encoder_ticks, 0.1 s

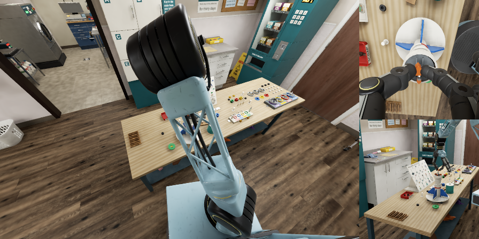R joints -50 29 -63 112 32 57 132, 634 6 299, 1 1 -100, -94 -33 -2, 5, tips 0 -16 175, 30 95 176, 0 12 178, -30 108 170. Torso joints 506. Base. Camera 19 193 877, 67 -10 -74, -14 -99 0
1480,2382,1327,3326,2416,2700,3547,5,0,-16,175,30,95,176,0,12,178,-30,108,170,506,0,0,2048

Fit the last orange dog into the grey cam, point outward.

1487,2354,1345,3379,2458,2616,3500,0,0,-10,173,30,95,176,0,1,173,-30,108,170,506,0,0,2048
